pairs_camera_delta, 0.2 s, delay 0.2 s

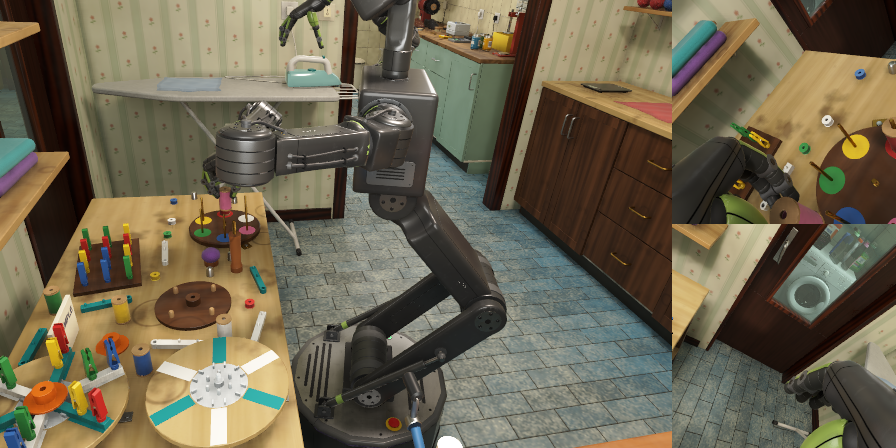R -105 -555 1463, -5 87 48, -100 -8 3, 96, tips 15 -12 123, 21 106 124, 4 106 125, -13 107 122, -28 104 102. L -268 -76 1146, -6 87 48, 98 13 -12, 21, tips 15 -28 124, 23 -64 125, 6 -63 125, -10 -43 56, -22 -41 51. Base. Camera 1437, 5 -87 -49

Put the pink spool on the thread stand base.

R: position x=+0 y=-1 z=+0 rotation rx=+0.0 ry=+0.0 rz=-0.1 | L: position x=+32 y=-25 z=+45 rotation rx=+0.0 ry=+0.2 rz=-0.2 grip=-15 thumb thumb_x=+1 thumb_y=-10 thumb_z=-3 index index_x=-1 index_y=+6 index_z=-1 middle middle_x=+0 middle_y=+4 middle_z=-1 ring ring_x=+0 ring_y=+1 ring_z=+0 little little_x=+1 little_y=+1 little_z=+1 | base forward=+0 left=+0 turn_left=+0.0
